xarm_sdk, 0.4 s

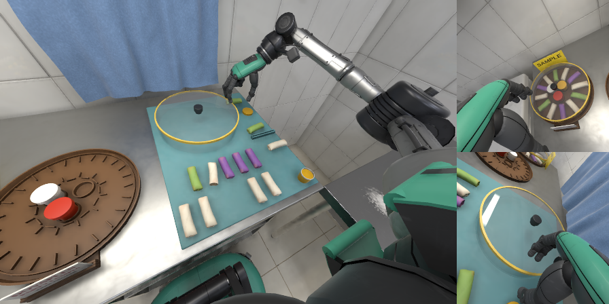R 586 -308 95, 0 1 -100, 25 97 1, 52, tips 15 13 124, 24 80 125, 6 80 125, -10 40 66, -21 39 60. L 337 480 299, 0 0 -100, -94 -33 0, 96, tips 15 12 123, 21 -106 124, 4 -106 125, -13 -107 122, -28 -104 102. Base. Head -26 38. Camera 181 -38 387, 53 -34 -77, -43 -90 11
right.set_servo_cartesian([586.2, -308.2, 95.3, 179.5, -0.4, 165.6])
right.set_gripper_position(460)
right.move_thumb(14.9, 13.2, 124.4)
right.move_index(24.0, 80.2, 125.2)
right.move_middle(6.3, 80.2, 125.3)
right.move_ring(-9.5, 40.3, 65.6)
right.move_little(-21.4, 39.5, 59.5)
left.set_servo_cartesian([337.2, 479.6, 298.9, -179.9, 0.0, -70.4])
left.set_gripper_position(850)
left.move_thumb(15.1, 12.0, 123.1)
left.move_index(21.1, -105.7, 124.2)
left.move_middle(4.0, -106.2, 125.3)
left.move_ring(-12.5, -106.9, 121.5)
left.move_little(-28.1, -104.4, 102.2)
base.move(0.0, 0.0, 0.0)
head.move(-26.0, 38.5)

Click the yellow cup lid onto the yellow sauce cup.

right.set_servo_cartesian([601.7, -369.9, 65.4, 179.9, -0.3, 165.6])
right.move_thumb(15.0, 13.1, 124.4)
right.move_index(23.3, 79.8, 125.2)
right.move_middle(6.2, 80.0, 125.2)
right.move_ring(-9.5, 40.2, 65.2)
right.move_little(-20.7, 39.5, 59.7)
left.set_servo_cartesian([337.1, 479.8, 299.0, -179.8, 0.0, -70.4])
base.move(0.2, 0.0, 0.0)
